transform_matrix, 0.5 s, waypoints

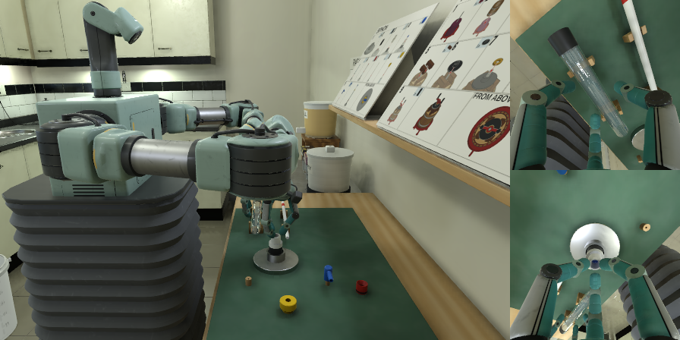R 425 -45 953, 0 1 -100, -100 -1 0, 17, tips 0 -17 147, 14 8 147, -14 9 146. L 367 180 918, 0 0 -100, 100 1 0, 66, tips 0 41 147, 36 -21 147, -36 -20 147. Base. Camera 407 -809 1324, -4 96 -27, 100 3 -2
right matrix: 0.007 -1.000 0.000 0.425 -1.000 -0.007 0.006 -0.045 -0.006 0.000 -1.000 0.953; gripper: 0.017; thumb: 0.000 -0.017 0.147; index: 0.014 0.008 0.147; middle: -0.014 0.009 0.146
left matrix: -0.006 1.000 -0.002 0.367 1.000 0.006 0.002 0.180 0.002 -0.002 -1.000 0.918; gripper: 0.066; thumb: 0.000 0.041 0.147; index: 0.036 -0.021 0.147; middle: -0.036 -0.020 0.147
base: 0.000 0.000 0.000

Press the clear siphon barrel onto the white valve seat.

right matrix: 0.007 -1.000 0.000 0.425 -1.000 -0.007 0.006 -0.046 -0.006 0.000 -1.000 0.953; gripper: 0.024; thumb: 0.000 -0.020 0.147; index: 0.018 0.010 0.147; middle: -0.017 0.010 0.147
left matrix: -0.006 1.000 0.000 0.366 1.000 0.006 0.002 0.180 0.002 0.000 -1.000 0.903
